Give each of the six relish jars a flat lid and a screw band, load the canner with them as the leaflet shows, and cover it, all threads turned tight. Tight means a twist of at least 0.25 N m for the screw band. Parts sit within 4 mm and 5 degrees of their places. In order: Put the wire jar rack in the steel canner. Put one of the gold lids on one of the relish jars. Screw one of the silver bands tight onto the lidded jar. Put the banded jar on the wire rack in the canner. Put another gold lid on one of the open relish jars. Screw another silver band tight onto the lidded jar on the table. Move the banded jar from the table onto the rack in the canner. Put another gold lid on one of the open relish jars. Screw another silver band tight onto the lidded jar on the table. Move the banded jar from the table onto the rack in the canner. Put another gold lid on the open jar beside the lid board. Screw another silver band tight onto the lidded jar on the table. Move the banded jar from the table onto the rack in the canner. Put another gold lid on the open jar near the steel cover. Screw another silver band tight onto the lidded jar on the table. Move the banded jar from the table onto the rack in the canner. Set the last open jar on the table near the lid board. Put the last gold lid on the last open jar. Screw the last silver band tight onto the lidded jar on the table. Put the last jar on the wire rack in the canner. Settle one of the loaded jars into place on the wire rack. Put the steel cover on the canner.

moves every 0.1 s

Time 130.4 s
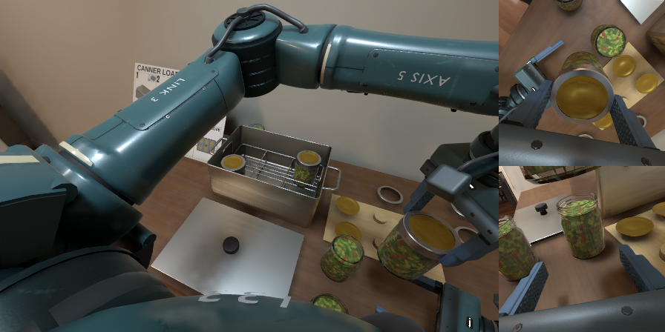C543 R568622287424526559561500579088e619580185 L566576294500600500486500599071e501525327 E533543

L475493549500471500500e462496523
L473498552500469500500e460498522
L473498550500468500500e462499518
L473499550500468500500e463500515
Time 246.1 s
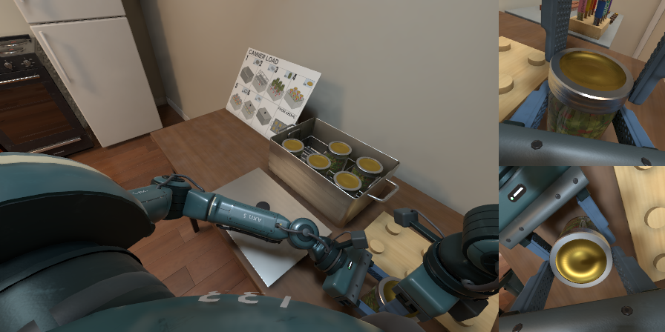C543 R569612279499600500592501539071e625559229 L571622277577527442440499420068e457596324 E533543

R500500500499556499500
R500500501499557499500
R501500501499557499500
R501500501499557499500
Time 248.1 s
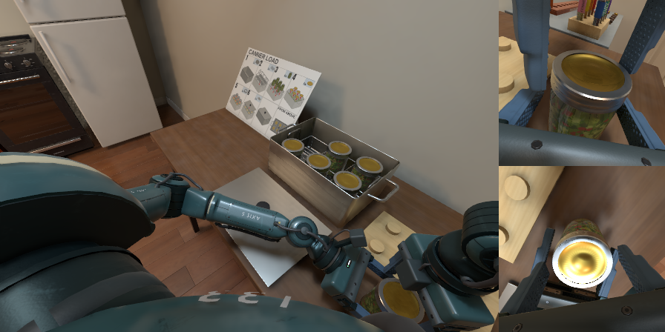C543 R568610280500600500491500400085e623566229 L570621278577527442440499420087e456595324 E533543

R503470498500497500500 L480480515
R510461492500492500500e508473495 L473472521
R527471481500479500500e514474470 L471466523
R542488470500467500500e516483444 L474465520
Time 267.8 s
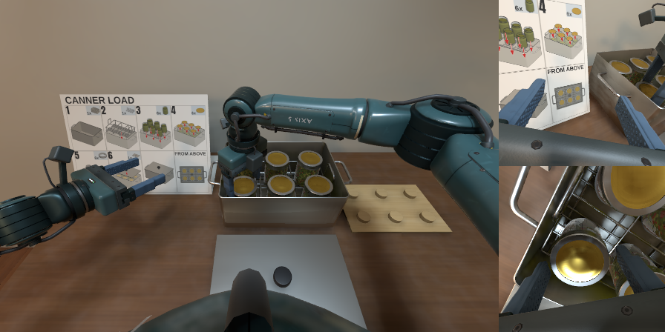C543 R498607342500600500570500571081e568546314 L443590339554527580583500444087e369559236 E500543

R501510499
R500504500
hold
R499500500500500500475
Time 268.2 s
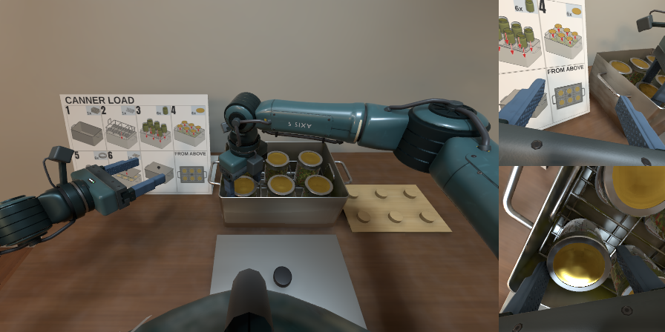C543 R498609342500600500570500571081e568548314 L443590339554527580583500444087e369560236 E500543

hold
R500500500
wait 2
R500499500
R500497500
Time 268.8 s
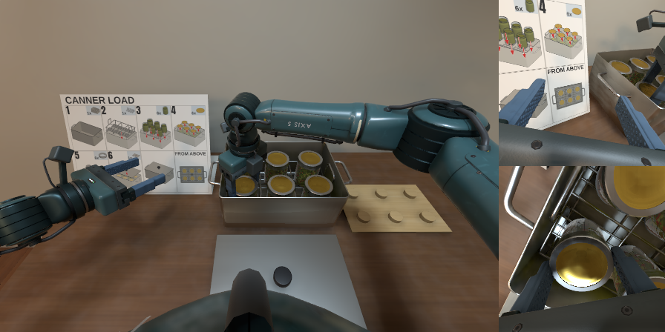C543 R498609342500600500570500571070e568548314 L443590339554527580583500444087e369560236 E500543

R500495501
R500494502
R500497503
R500502503
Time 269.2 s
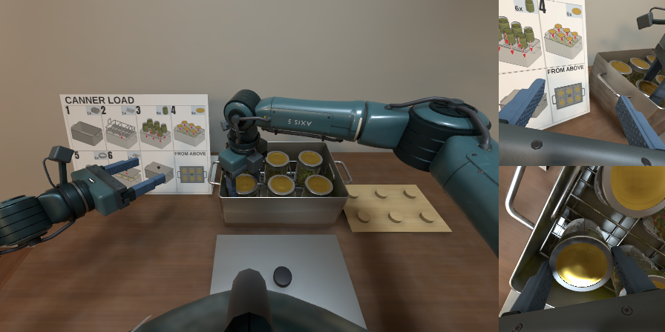C543 R498608342500600500570500571070e567547314 L443590339554527580583500444087e369560236 E500543

hold
hold
R500499500
hold
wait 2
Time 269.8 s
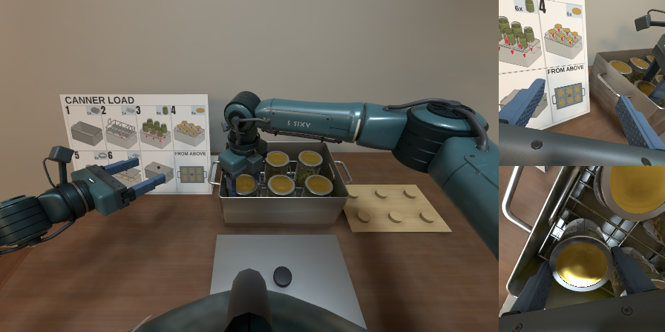C543 R498609343500600500570500571070e567548314 L443590339554527580583500444087e369559236 E500543

R500500500500500500510
hold
hold
hold
R500498499
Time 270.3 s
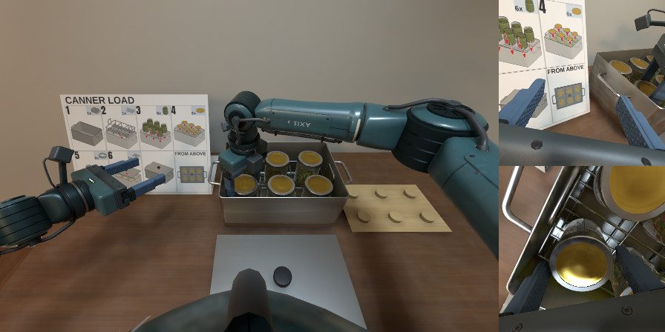C543 R498609343500600500570500571080e567548314 L443590339554527580583500444087e369560236 E500543

R500491499
R502480497500501500500
R505466490500505500500
R510459477499510500494
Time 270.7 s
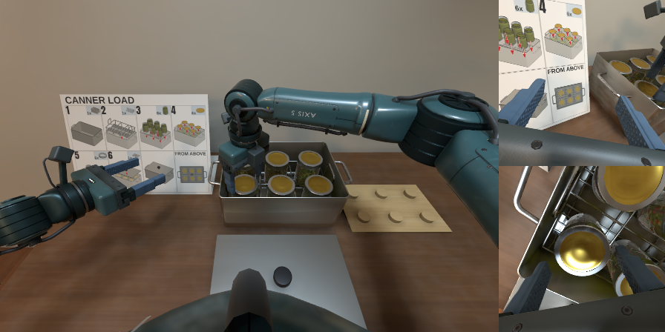C543 R499600341500600500572500569080e569544313 L443590339554527580583500444087e369560236 E500543

R518466461499518500500
R524480448499524499490
R527493441499527499500
R527504440499527499496
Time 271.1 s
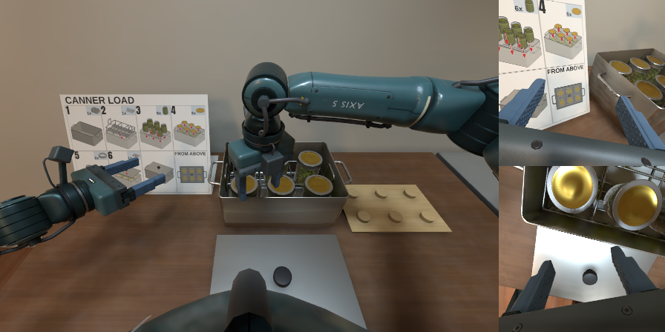C543 R508590321499600501590500543070e583538310 L443590339554527580583500444087e369560236 E500543

R526518442499526499500
R523531448499524499500
R518541459498519499500e516517494
R513543470498513500497
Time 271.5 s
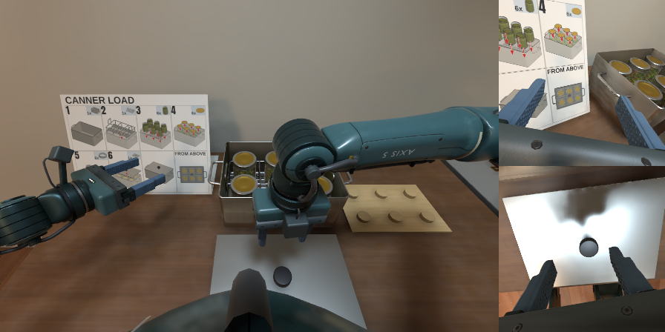C543 R518602300500600501599500510066e593543307 L443589339554527580583500444087e369559237 E500543

R508533481499508500500
R504520489500505500500
R502509495
hold
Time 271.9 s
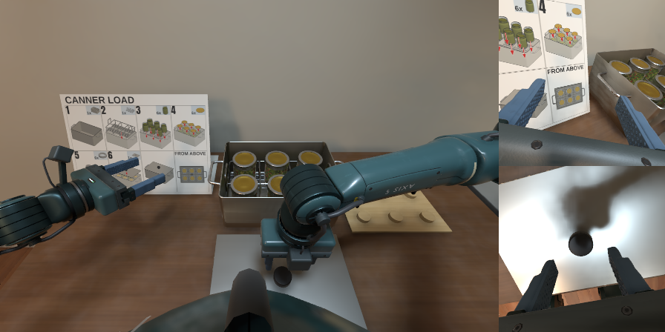C543 R520612294500600500600500502063e594548306 L443589339554527580583500444087e369559236 E500543

hold
R500506501
R500514501
R500524501
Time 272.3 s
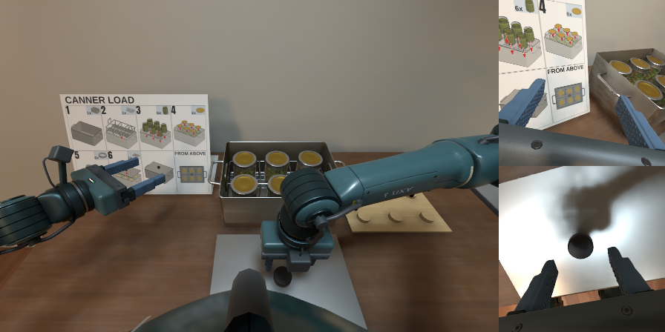C543 R520615295500600500600500502063e594550306 L443589339554527580583500444087e369559236 E500543

R499530501
R499529501
R500523500
R500516500
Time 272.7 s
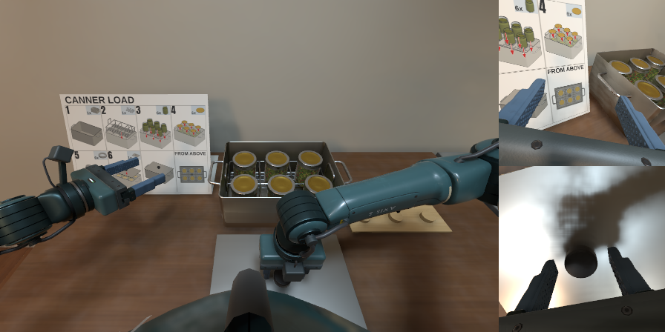C543 R520626295500600500600500502063e594557305 L443589339554527580583500444087e369559236 E500543

R500510500500500500500
hold
hold
R500500500500500500460
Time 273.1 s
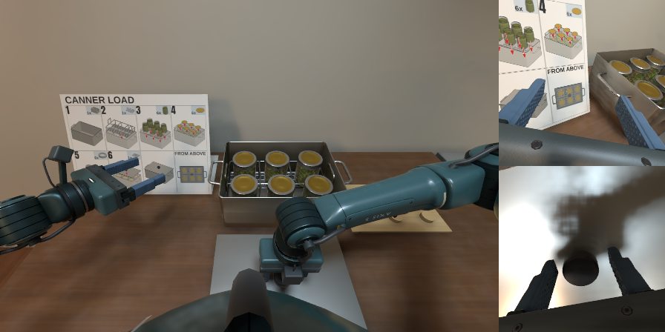C543 R520629295500600500600500502063e593559305 L443589339554527580583500444087e369559236 E500543

R500500500500500500460
R500500500500500500460
hold
hold
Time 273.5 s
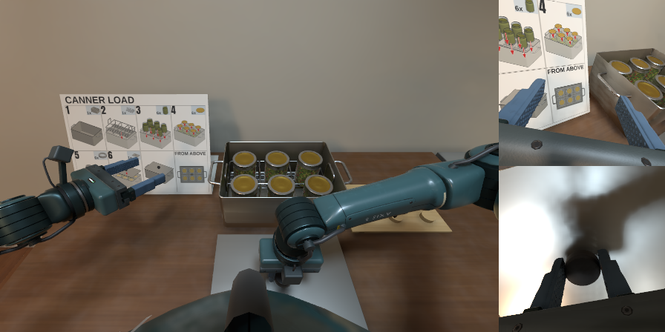C543 R520629295500600500600500502040e593559305 L443589339554527580583500444087e369559236 E500543

hold
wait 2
R500493500
R500484500
R500469501e501481502
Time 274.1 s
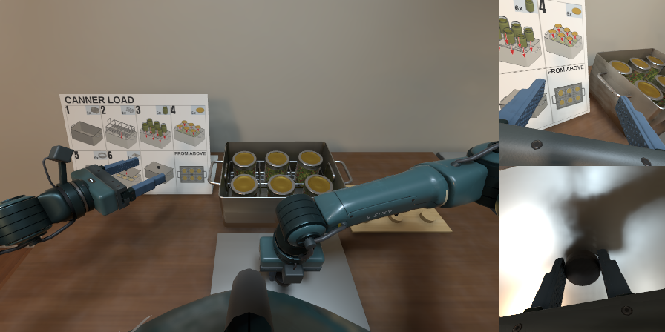C543 R520626295500600500600500502039e593557305 L443589339554527580583500444087e369559236 E500543

R500456501e502474502
R500446502e502470501
R499443502e502467501 Le500500499
R499444506e502467500 Le499500500
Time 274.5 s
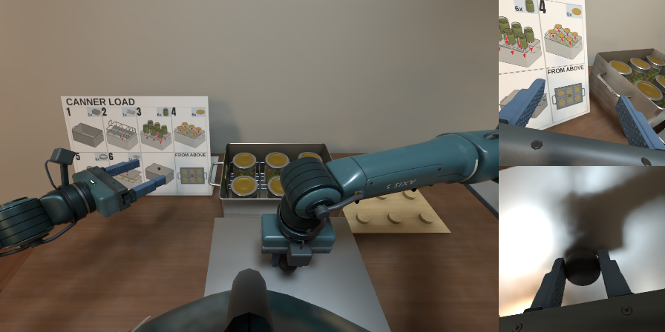C543 R520607296500600500600500502039e595546306 L443591339554527580583500444087e369561236 E500543

R500446513e501471498
R499453527e502474497
R499464539
R499478549
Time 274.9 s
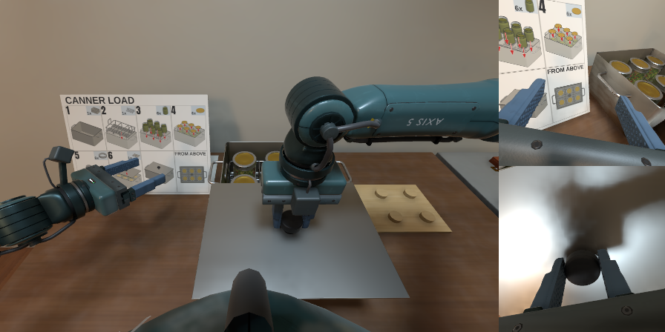C543 R520586306500600499600500502039e595535305 L443589339554527580583500444087e369560236 E500543

R498488555
R498496557
R499498557501501501500
R499499557
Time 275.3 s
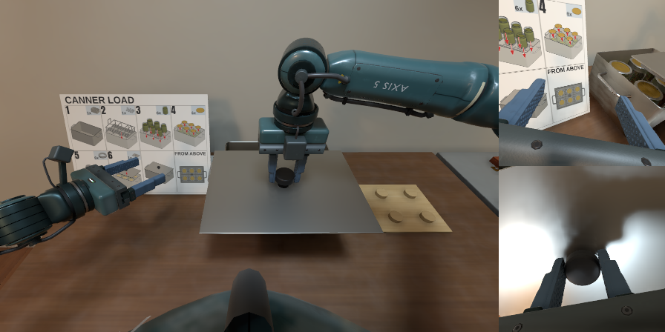C543 R519583330500600499600500502039e591535307 L443589339554527580583500444087e369560236 E500543

R499499556
R499499553
R499499548
R499499535
